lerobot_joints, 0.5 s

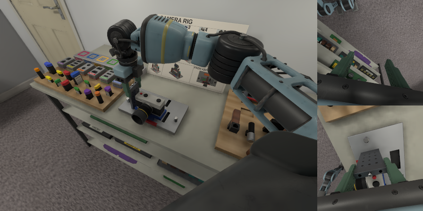R joints 122 19 -89 66 -89 93 12, 628 -136 113, 0 -1 -100, 56 -83 1, 60. L joints 154 62 -93 125 -61 103 -139, 368 271 270, 0 0 -100, 42 91 0, 70. Torso joints 366. Base. Head -27 47. Camera 200 -36 467, 61 -31 -73, -45 -89 0
{"right_j1.pos": 121.9, "right_j2.pos": 19.4, "right_j3.pos": -88.7, "right_j4.pos": 65.6, "right_j5.pos": -89.4, "right_j6.pos": 93.1, "right_j7.pos": 11.9, "right_grip.pos": 54, "left_j1.pos": 153.9, "left_j2.pos": 62.0, "left_j3.pos": -92.8, "left_j4.pos": 125.3, "left_j5.pos": -60.9, "left_j6.pos": 102.7, "left_j7.pos": -138.9, "left_grip.pos": 63, "t1.pos": 365.5, "forward.pos": 0.0, "left.pos": 0.0, "turn_left.pos": 0.0, "pan.pos": -26.6, "tilt.pos": 46.5}

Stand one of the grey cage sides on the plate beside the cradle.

{"right_j1.pos": 120.9, "right_j2.pos": 19.4, "right_j3.pos": -89.1, "right_j4.pos": 65.6, "right_j5.pos": -90.0, "right_j6.pos": 92.1, "right_j7.pos": 11.9, "right_grip.pos": 45, "left_j1.pos": 153.9, "left_j2.pos": 62.0, "left_j3.pos": -92.8, "left_j4.pos": 125.3, "left_j5.pos": -60.9, "left_j6.pos": 102.7, "left_j7.pos": -138.9, "left_grip.pos": 63, "t1.pos": 365.6, "forward.pos": 0.2, "left.pos": 0.2, "turn_left.pos": 0.0, "pan.pos": -26.7, "tilt.pos": 46.5}
